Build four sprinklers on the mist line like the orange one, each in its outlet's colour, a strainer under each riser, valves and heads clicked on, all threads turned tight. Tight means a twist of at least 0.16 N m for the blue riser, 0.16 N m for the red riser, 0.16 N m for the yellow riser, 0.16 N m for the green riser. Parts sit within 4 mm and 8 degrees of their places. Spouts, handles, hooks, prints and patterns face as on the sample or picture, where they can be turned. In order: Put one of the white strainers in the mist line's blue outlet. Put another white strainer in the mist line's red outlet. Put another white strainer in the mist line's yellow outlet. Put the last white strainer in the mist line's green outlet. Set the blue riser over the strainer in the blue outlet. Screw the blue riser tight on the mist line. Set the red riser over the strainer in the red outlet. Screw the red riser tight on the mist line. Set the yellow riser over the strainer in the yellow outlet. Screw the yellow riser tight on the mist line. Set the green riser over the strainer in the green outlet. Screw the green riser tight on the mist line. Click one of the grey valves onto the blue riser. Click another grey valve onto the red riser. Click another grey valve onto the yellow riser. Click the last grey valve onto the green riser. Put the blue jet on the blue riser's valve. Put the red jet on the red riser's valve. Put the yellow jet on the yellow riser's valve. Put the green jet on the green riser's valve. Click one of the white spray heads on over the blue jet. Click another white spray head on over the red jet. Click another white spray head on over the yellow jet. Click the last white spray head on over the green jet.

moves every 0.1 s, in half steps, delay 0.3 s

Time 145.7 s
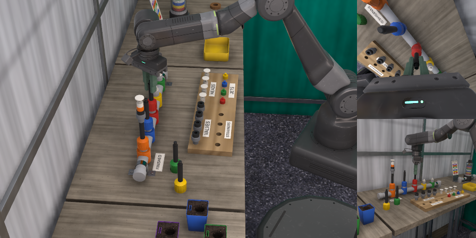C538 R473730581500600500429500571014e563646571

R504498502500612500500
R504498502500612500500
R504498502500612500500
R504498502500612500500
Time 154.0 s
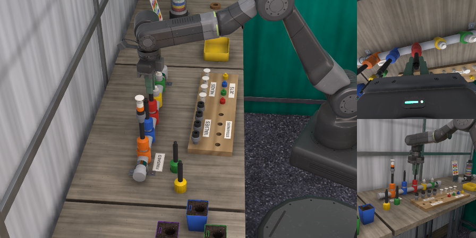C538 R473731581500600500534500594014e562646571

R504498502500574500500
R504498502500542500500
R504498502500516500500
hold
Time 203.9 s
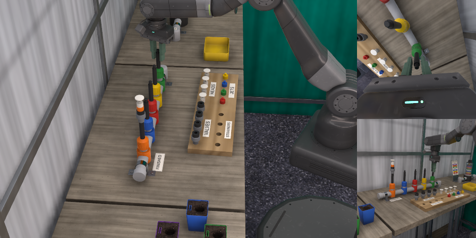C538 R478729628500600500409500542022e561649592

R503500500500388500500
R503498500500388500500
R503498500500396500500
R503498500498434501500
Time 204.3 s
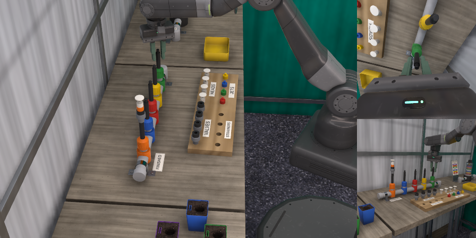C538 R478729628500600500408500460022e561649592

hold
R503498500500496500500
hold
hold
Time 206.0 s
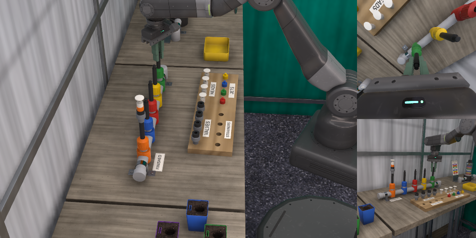C538 R478729628500600500429500429014e561649592

R504498502500612500500
R504498502502612499500
R504498502502612499500
R504498502500612500500
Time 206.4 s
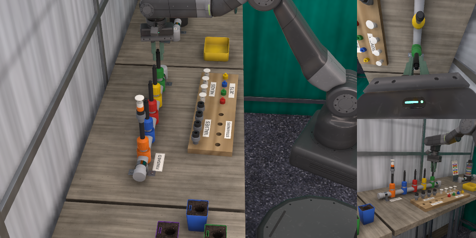C538 R478729628500600500400500505014e561649592

R506498501502612499500
R506498501502612499500
R506498501500612500500
R506498501500612500500
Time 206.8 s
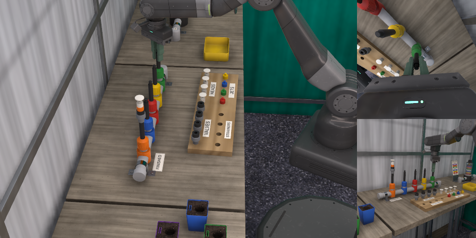C538 R478730628500600500437500577014e561649592

R506498501500612500500
R506498501500612500500
R507498500499612498500
R506498498499612498500
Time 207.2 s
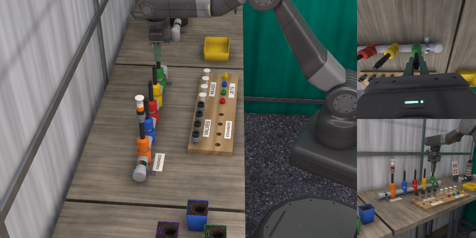C538 R478730628500600500515500599014e561649592

R506498498500612500500
R506498498500612500500
R504498499500612500500
R504498499500612500500
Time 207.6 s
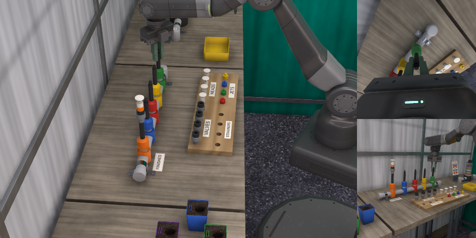C538 R478730628500600500583500555014e561649592

R503498498500612500500
R503498498500612500500
R503498498500612500500
R503498498500612500500
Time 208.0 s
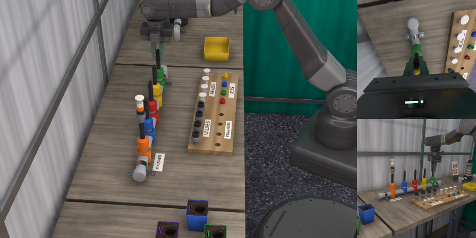C538 R478730628500600500597500475014e561649592

R502498499500612500500
R502498499500606500500
R502498499500566500500
R503498500500524500500
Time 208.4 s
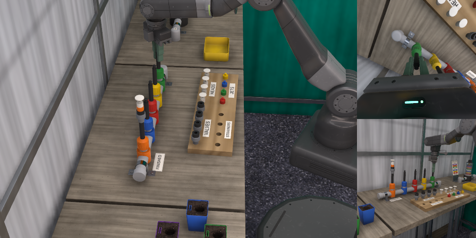C538 R478730628500600500547500412014e561649592

hold
hold
R502498499500500500510
R502498499500500500508
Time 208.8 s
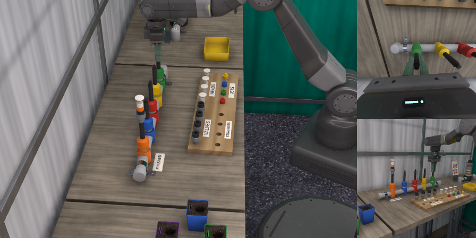C538 R478730628500600500498500400014e561649592

hold
hold
R503498500500492500500
R503498500500454500500
R503498500500412500500
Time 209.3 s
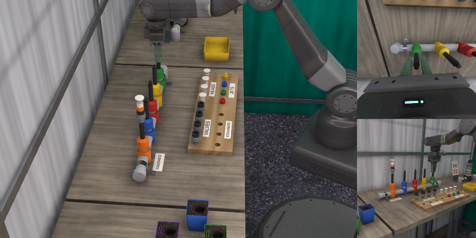C538 R478730628500600500498500400024e561649592

R503500500498392501500
R503500500498388501500
R503498500500388500500
R503498500500388500500
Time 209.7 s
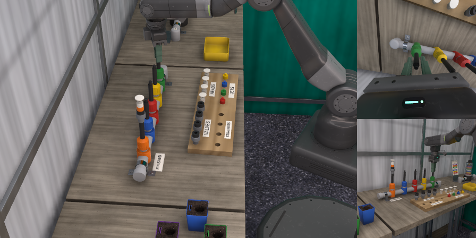C538 R478730628500600500531500405022e561649592

R503498500500388500500
R503498500500388500500
R502498499500388500500
R502498499500388500500
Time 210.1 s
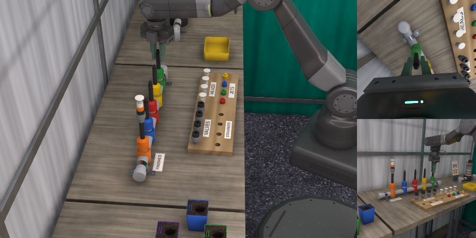C538 R478730628500600500591500459022e561649592

R503498500500388500500
R503498500500388500500
R503498500500388500500
R503498500500388500500
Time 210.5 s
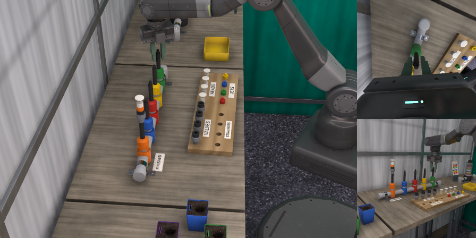C538 R478730628500600500591500540022e561649592

R503498500500388500500
R503498500500388500500
R503498500500388500500
R502498499500388500500
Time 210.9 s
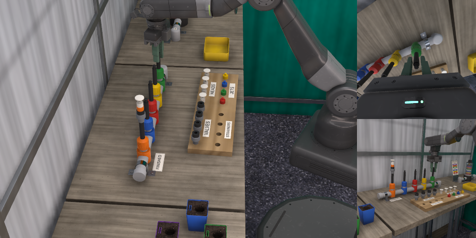C538 R478730628500600500531500595022e561649592

R502500499500388500500
R503500500500388500500
R503498500500388500500
R501498502500388500500
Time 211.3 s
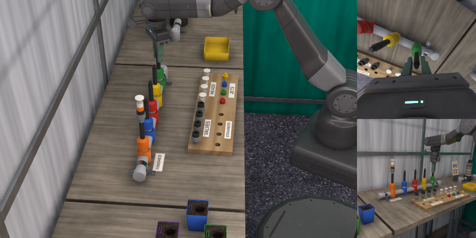C538 R478730628500600500450500587022e561649592

R502498499500388500500
R503498500500388500500
R503498500500388500500
R503498500500390500500
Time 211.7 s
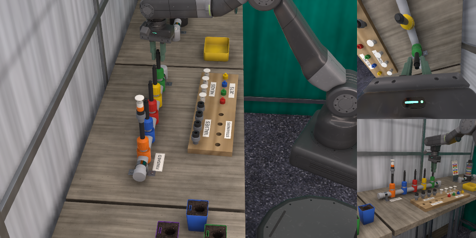C538 R478730628500600500402500521022e561649592

R503498500500388500500
R503498500500396500500
R503498500498434501500
hold
